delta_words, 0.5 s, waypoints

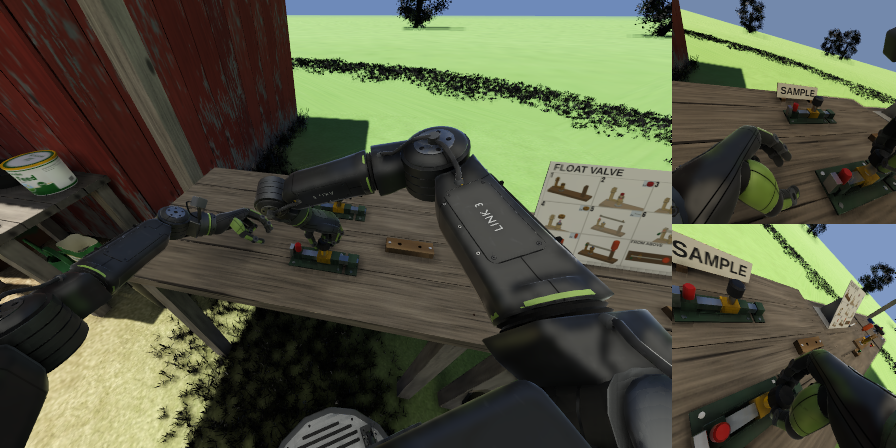R -33 459 413, 2 100 -3, 90 0 44, 26, tips 14 26 124, 23 67 125, 6 67 125, -10 42 57, -22 41 51. L -213 479 467, 76 64 -15, -20 1 -98, 34, tips 15 -22 124, 24 -72 126, 6 -72 126, -10 -41 66, -21 -40 60. Base. Head -18 43. Camera 536, 0 68 73, 100 0 0

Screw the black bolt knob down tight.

R right 2 up 1 cw 67 tipright 1 close 15t503522493i498489497m500489496r500501500l500500500 L right 0 tipaway 0t500500500i500500500m500500500r500500500l500500500 B500500500 E500500
